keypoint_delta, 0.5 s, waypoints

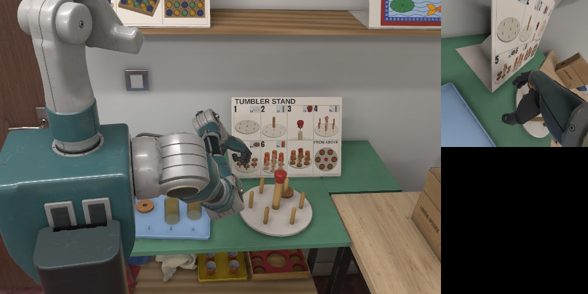R 73 867 1167, 2 100 -3, 92 0 40, 74, tips 15 2 124, 24 91 126, 6 91 125, -10 41 66, -21 40 59. Base. Camera 1867, 2 56 83, 100 -4 0

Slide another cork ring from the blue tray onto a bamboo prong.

R304531469521499466478501538t500500500i500500500m500500500r500500500l500499501 B500500500
